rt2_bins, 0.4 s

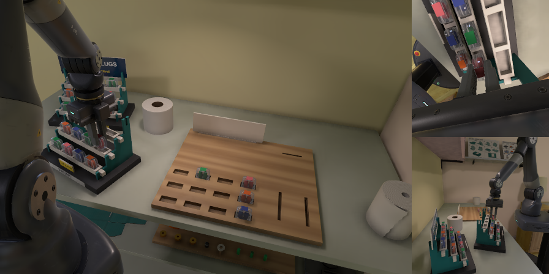R 364 178 861, 1 1 -100, 100 -3 1, 15. Base. Camera -40 -365 1320, 72 39 -58, 50 -86 5

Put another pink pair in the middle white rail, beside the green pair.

0 128 128 119 128 128 128 223 128 128 128
